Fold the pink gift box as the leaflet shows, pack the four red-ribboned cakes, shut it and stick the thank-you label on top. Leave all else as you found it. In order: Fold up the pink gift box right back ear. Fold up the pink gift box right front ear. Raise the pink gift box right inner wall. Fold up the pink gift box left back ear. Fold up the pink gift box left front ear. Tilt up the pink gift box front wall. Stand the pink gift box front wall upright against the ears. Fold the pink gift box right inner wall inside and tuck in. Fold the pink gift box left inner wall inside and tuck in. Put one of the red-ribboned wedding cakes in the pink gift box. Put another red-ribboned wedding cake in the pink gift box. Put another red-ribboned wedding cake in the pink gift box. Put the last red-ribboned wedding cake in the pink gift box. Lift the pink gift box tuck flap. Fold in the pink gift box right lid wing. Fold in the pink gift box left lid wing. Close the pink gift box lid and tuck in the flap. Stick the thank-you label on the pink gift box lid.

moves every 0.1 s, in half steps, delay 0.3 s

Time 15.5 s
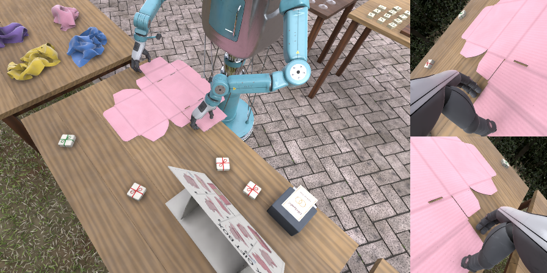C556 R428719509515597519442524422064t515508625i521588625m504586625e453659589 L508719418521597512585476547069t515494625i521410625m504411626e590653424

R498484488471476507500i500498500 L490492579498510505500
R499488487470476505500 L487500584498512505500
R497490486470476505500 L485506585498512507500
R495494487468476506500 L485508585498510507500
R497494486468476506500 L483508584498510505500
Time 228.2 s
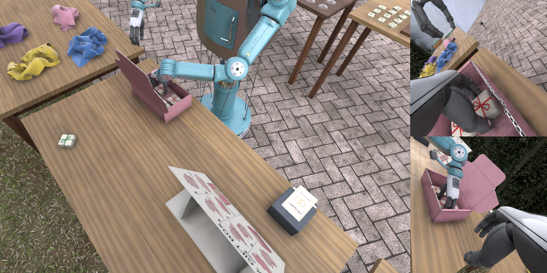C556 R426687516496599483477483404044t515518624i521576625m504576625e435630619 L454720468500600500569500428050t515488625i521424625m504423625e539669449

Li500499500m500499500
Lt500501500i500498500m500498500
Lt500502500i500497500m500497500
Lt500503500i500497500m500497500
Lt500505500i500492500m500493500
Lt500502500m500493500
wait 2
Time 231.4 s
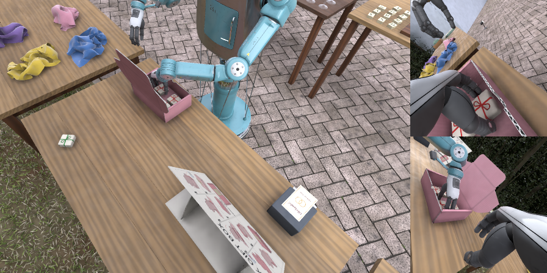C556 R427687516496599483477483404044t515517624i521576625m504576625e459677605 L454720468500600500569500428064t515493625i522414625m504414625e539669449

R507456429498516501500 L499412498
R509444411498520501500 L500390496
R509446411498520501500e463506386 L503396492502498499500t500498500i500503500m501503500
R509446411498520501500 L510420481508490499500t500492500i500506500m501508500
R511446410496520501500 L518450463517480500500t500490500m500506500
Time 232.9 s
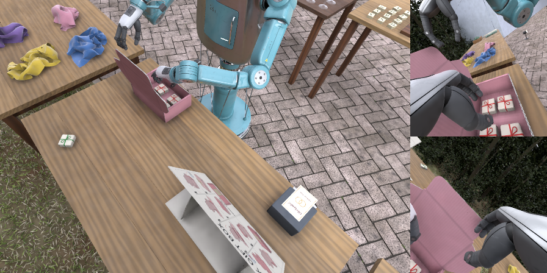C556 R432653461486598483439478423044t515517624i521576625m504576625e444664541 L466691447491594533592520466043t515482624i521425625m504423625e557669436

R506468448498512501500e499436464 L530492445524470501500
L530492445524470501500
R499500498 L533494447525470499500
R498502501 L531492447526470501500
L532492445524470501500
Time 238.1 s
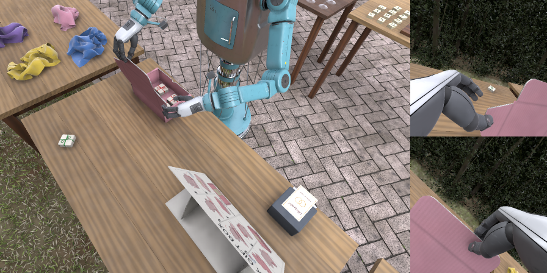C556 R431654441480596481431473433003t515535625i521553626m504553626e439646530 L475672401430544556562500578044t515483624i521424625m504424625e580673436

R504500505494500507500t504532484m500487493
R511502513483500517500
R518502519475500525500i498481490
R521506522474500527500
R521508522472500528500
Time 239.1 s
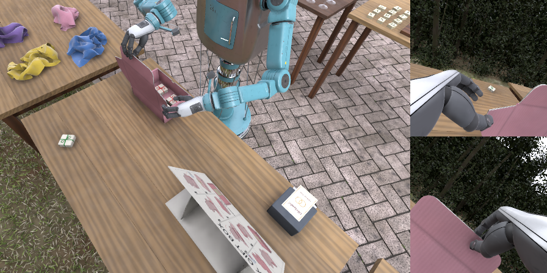C556 R436654445458581459442441444000t515540624i522552625m501552626e437655540 L475672402430544556562500578044t515483624i521424625m504424625e580673436

R521532520473502530500
R521538520474500527500e513530529
R520542518476500526500
R519546516476500526500
R516550513478500526500
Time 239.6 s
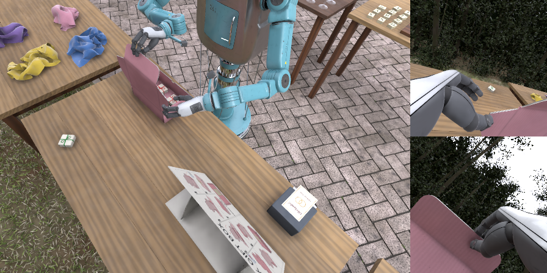C556 R441656451440555442460417462000t515541623i522553625m503553626e440664548 L475672402430544556562500578044t515483624i521424625m504424625e580673436

R513550512479500523500
R510550509478500521500
R509550507480500521500
R506540504485500517500
R503524501i498482490
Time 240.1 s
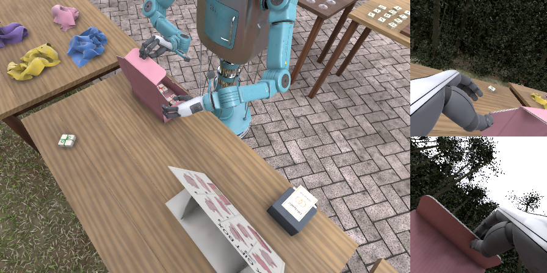C556 R446664455431526433481403482000t515540623i522552624m504552626e444671554 L475672402430544556562500578044t515483624i521424625m504424625e580673436

hold
hold
R499508498
R499506496503500497500t503525489i499487494m501489494
R493496492512500487500t501509497i500496498m500496498e489490500
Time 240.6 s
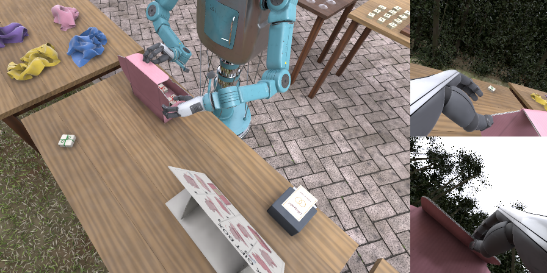C556 R447670456429509431493400494000t515539624i521551624m504551625e447674553 L475672402430544556562500578044t515483624i521424625m504424625e580673436

R486482486522500479500t500499500i501500500m500501500e481484501
R482472486526500473500t501499500i502501500m500501500e479482502
R482470486526500473500t501501500e480482499
R480468488526500473500t500500499e481480495
R477466492526500473500t500497500i500503500m500503500e480478493
R476466499526500473500t500490499i500512500m500513499e479474495
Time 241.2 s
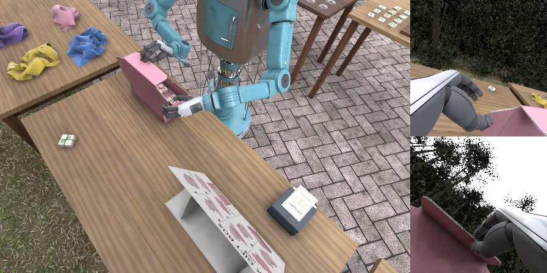C556 R445667455431526433481403482001t515537624i520553624m504553625e444671553 L475672402430544556562500578044t515483624i521424625m504424625e580673436

R473468508526500473500t500485500i500520500m500520499e476470499
R461472528522500479500t500483500i500523500m501518500e468470523
R447480551515500483500t500489501i500513501e460470552
R434486568511500489500i500504501e457468579
R429490572509500490500t500498500e462464590
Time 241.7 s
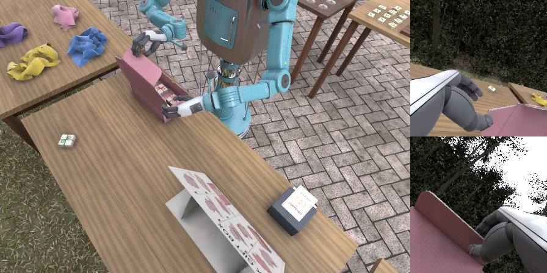C556 R440660454441556442459417461022t515528624i521564624m503565625e439665552 L475672401430544556562500578044t515483624i521424625m504424625e580673435

R436498561505498485500e471466586
R445506547501496480500e480470576
R460510528496494474500e487476561
R472508515492492467500
R478510509491490465500
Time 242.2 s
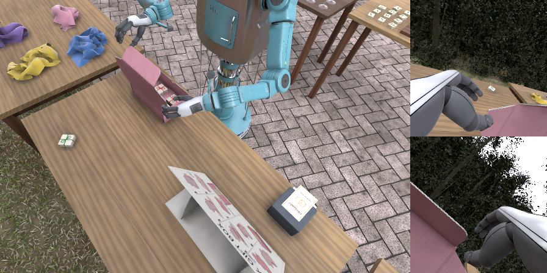C556 R425657469449569448450428452044t515517624i521577625m504576625e429656571 L475672402430544556562500578044t515483624i521424625m504424625e580673436

R479512508491490465500
R479514506490492463500
R478514504490492463500
R478516504489490466500
R479516506489490466500
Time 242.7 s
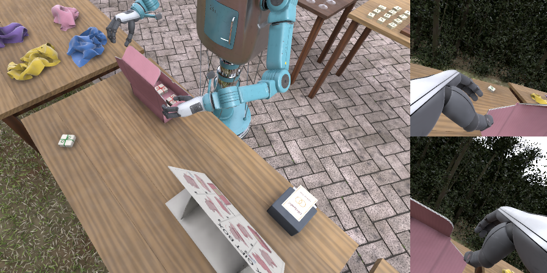C556 R418660474474576441435441452044t515517624i521577625m504576625e427651584 L475672401430544556562500578044t515483624i521424625m504424625e580673435

R479518506490490463500
R478518504490490463500
R478518504491490465500
R480518503491490465500
R480518503491490465500e492474507
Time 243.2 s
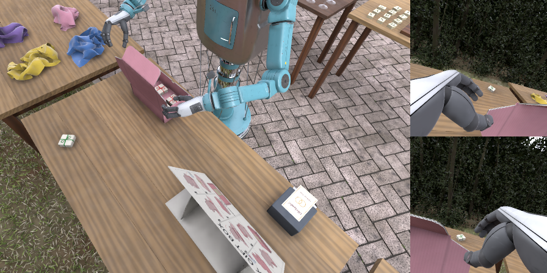C556 R414664475504574433423460450044t515517624i521577625m504576625e427648592 L475672401430544556562500578044t515483624i521424625m504424625e580673435

R480520503491492465500e491472504
R480518503490492468500
R484518502490492469500
R484516502494494472500
R484514502494494474500
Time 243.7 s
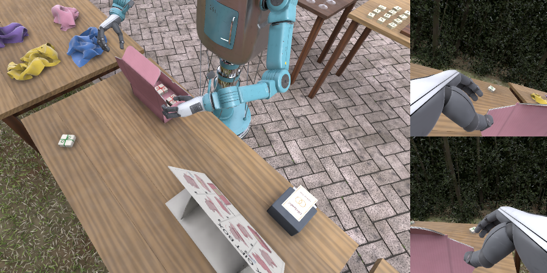C556 R409668475532563429418481446044t515517624i521577625m504576625e426642594 L475672401430544556562500578044t515483624i521424625m504424625e580673435

R485512501493494477500
R490510502493496481500
R496506501496498489500
hold
hold
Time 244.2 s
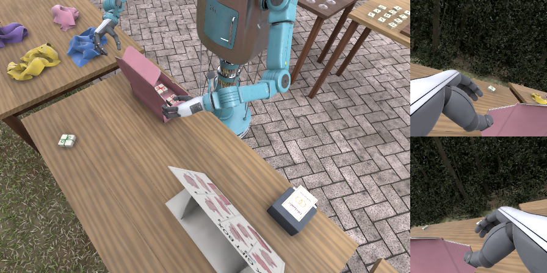C556 R405672476550548428419497442044t515517624i521577625m504576625e424640592 L475672401430544556562500578044t515483624i521424625m504424625e580673435

hold
hold
hold
Re504510500
Re510526498
R502500499e515538499
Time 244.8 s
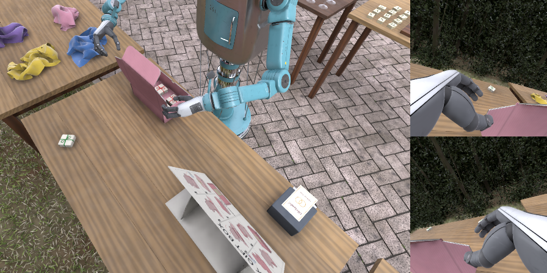C556 R405672476553544427419500441044t515517624i521577625m504576625e425643592 L475672401430544556562500578044t515483624i521424625m504424625e580673435

Re518544495
Re519546493
Re522548490
Re525550486
Re527552481
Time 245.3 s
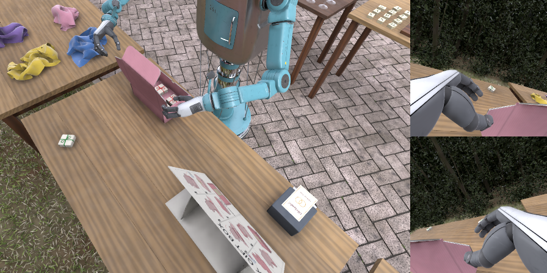C556 R405672476553544427419500441044t515517624i521577625m504576625e428649592 L475672401430544556562500578044t515483624i521424625m504424625e580673436

Re530552478
Re533552470
Re536552465
Re535548463
hold
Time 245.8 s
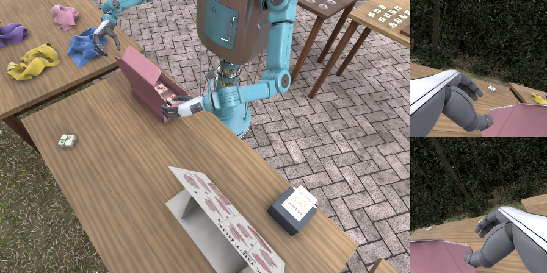C556 R405672476553544427419500441044t515517624i521577625m504576625e435662588 L475672401430544556562500578044t515483624i521424625m504424625e580673435

R500500500
hold
hold
hold
R515512483500502500500 L484510519
R528522468500506500500 L465522537500498500500
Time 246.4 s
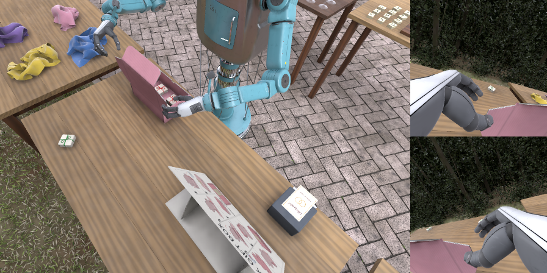C556 R405672476553544427419500441044t515517624i521577625m504576625e441671582 L475672402430544556562500578044t515483624i521424625m504424625e580673436

R537530456500506500500 L455530545500496500500
R533526457500506500500 L459526537500494500500
R522516472 L473516523
R506506489
hold
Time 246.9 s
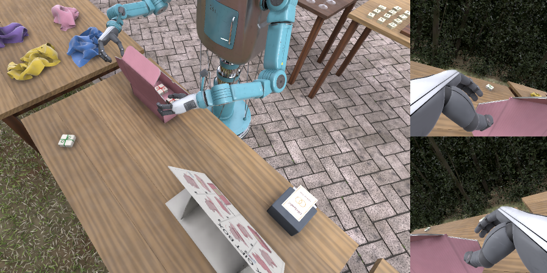C556 R411677469550544426417500444044t515517624i521577625m504576625e443674580 L468677408429544554561500579044t515483624i521424625m504424625e577675438

R500500500
hold
hold
hold
L502502499
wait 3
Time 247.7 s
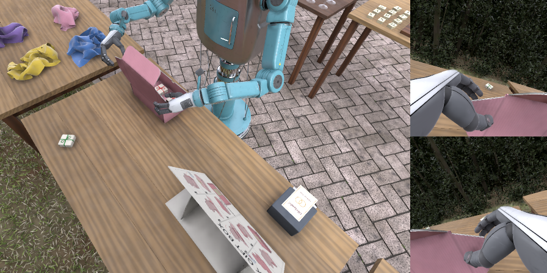C556 R412678467550544425417500445044t515517624i521577625m504576625e445675577 L466678410428544554560500580044t515483624i521424625m504424625e575677440

Rt500505500i500495500m500495500 Lt500495500i500505500m500505500
hold
Rt500505500i500495500m500495500 Li500505500m500505500
Rt500504500i500495500m500495500 Lt500496500i500505500m500505500
Rt500504500i500495500m500495500 Li500505500m500505500
Rt500504500i500495500m500495500 Lt500496500i500505500m500505500
Rt500504500i500495500m500495500 Lt500496500i500505500m500505500
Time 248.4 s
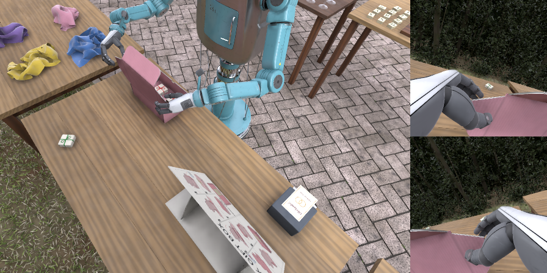C556 R412678467550544425417500445035t515522624i521572625m504571625e445675577 L466678410428544554560500580035t515478624i521429625m504429625e576677440

Rt500504500i500495500m500495500 Lt500496500i500505500m500505500
Rt500505500i500495500m500495500 Lt500496500i500505500m500505500
Rt500505500i500495500m500495500 Lt499496500i500505500m500505500
Rt500505500i500495500m500495500 Lt499496500i500505500m500505500
Rt500505500i500494500m500495500 Lt500496500i500505500m500505500
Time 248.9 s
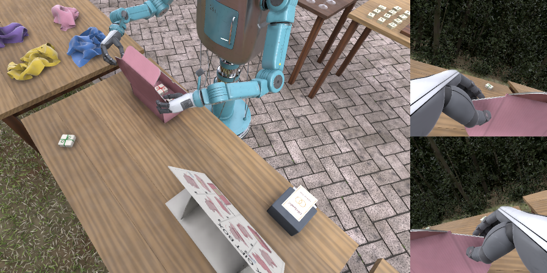C556 R412678467550544425417500445021t515527624i521564625m505563625e445675577 L466678410428544554560500580021t516473624i521437625m504437625e576677440

Rt500505500i500494500m500495500 Lt500495500i500505500m500505500
Rt500505500i500494500m500495500 Lt500495500i500505500m500505500
Rt499505500i500495500m500495500 Lt500495500i500505500m500505500
Rt499505500 Lt500495500
Rt500504498i500496498m500499499 Lt500499500m500501500
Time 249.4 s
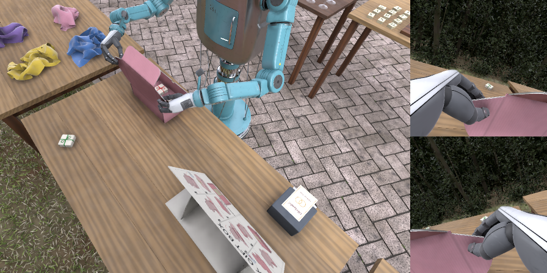C556 R412678467550544425417500445006t516535625i521556626m505555625e445675577 L466678410428544554560500580008t515467624i521444626m504444625e576677440

Rt501511495i500492496m500497497 Lt501493497i499505497m500502498
Rt502518492i499488494m500495496 Lt501486495i499510496m500505497
Lt502482493i499511495m501506497
Le509490486
Rm500495498 L499498498t502482493i498512495e523476470
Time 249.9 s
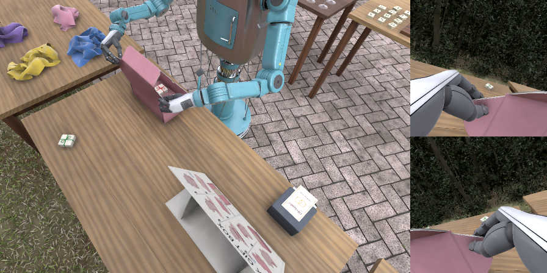C556 R412678467550544425417500445000t515538624i521552625m504552625e445675577 L466678410428544554560500580000t515464625i521449626m504448625e576677440

Lm500506497e530464461
Li499512495e527460460
Le526458462
Le522458464
Le519456465
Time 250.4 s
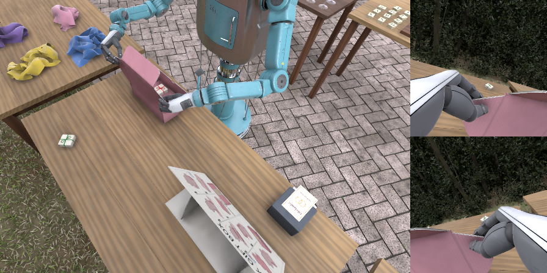C556 R412678467550544425417500445000t515539624i521552625m504552625e445675577 L466678410428544554560500580000t515462624i520449625m505449625e579673435

Le513462472
Re480480516
Re464464529
Re458456531
Re461454526
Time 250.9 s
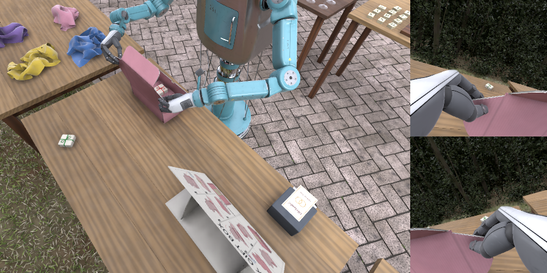C556 R412678467550544425417500445000t515539624i521551625m504552625e445675577 L466678410428544554560500580000t515462624i521449625m504449625e584662427

Re463452521
Re466452517
Re469452514
Re472454511
R504502505502508499500 L504502505500492500500
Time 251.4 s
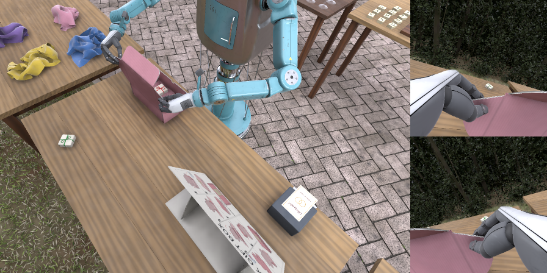C556 R412678467550544425417500445000t515539624i521551625m504552625e436665584 L466678410428544554560500580000t515462624i521449625m504449625e584662426

R513502506502520499500e512512515 L509502512500480500500
R518500508500528500500 L511500517500472500500
R520500507498532501500 L510498520500468500500
R519500505499536498500 L508498521500466500500e497564559
R521500505499538498500t503516494m501493496 L507498523501464502500e487566567
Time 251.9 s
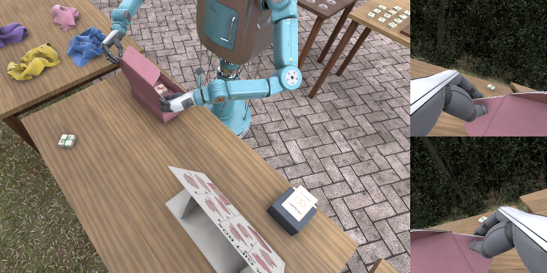C556 R413678467545544422413500450000t515539624i521551625m504552625e432658587 L467678411425544549555500584000t515462624i521449625m504449625e586663428

R523500504500538500500 L503498525501462502500e476566576
R525500503498538501500 L502498527501462502500
R528500500497538499500 L499498530500462500500
R529500497499538498500 L497500531500464500500t503484494m500509496
R529498493499538498500e573542444 L493500533501464502500e450536577
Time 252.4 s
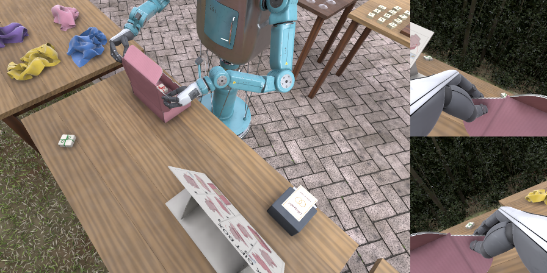C556 R416678469519544412402500479000t514540623i521552625m504554625e447676586 L469678414413544523526500596000t514461624i521449625m504447626e586678443

R532500490500538500500 L490500534503464501500e450526564
R534500487500536500500 L486500537502464499500e449516552
R535500484499536498500t503514495i499486494m500493497e554518439 L485500538500466500500e449508541
R533500481499534498500e533506442 L480500538500468500500m501505497e448502533
R530500478500532500500e526500439 L475500535500470500500e445498523
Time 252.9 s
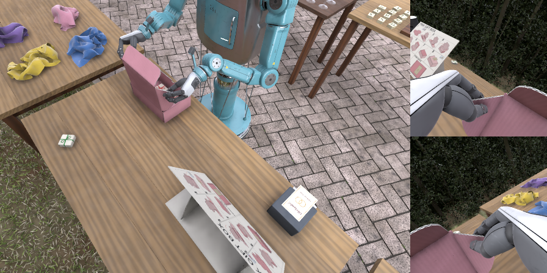C556 R421678470488544411401499513000t515540623i521553625m505553624e465688574 L470678418410544493492500600000t515461624i521449626m503449625e575689462

R531502481500528500500t502516494m500496499e531500447 L479502536500474500500e454494513
R535510497498516501500e531506481 L497510537501486502500e489498498
R540518515496504500500e529510519 L514518542500498504500e521502488
R543526522496496500500e525512537 L523524543500504504500e538504488
R541530523496496500500e525510542 L524530540499506503500e540506499
